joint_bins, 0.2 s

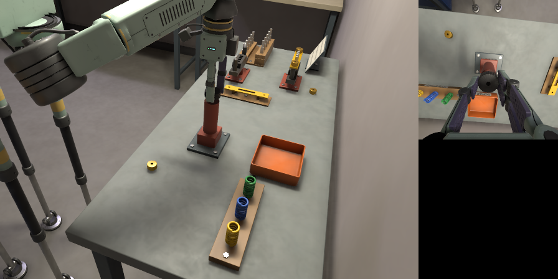R joints 54 109 -69 99 -67 106 -125, 686 -5 1019, 0 0 -100, 5 100 0, 38. Torso joints 606. Base. Camera 799 -657 1394, -13 77 -63, 98 21 5

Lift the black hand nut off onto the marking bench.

125 122 133 127 123 135 66 61 128 128 128 128
